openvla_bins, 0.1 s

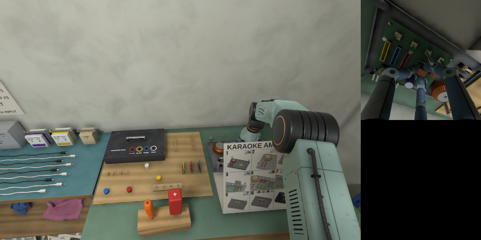R 330 154 896, -1 75 66, -100 5 -8, 13, tips 0 -13 146, 14 7 146, -12 7 147. Base. Camera 762, 0 -75 -66

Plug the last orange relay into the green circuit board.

128 129 130 126 132 129 1 128 128 128 128 128 128 128 128 128 128 128 128
